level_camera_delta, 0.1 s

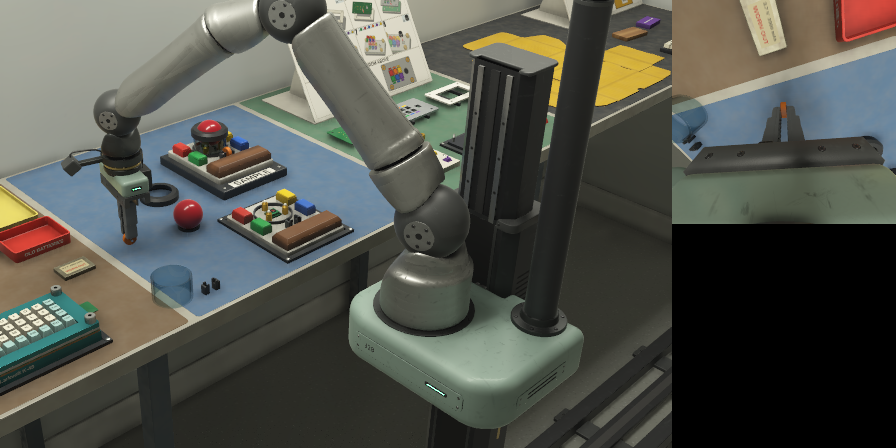R -341 839 1411, 0 100 0, -55 0 84, 8. Base. Camera 883, 2 50 87, 100 -3 0

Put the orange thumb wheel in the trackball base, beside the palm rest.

R527481508500515500499 B500500500
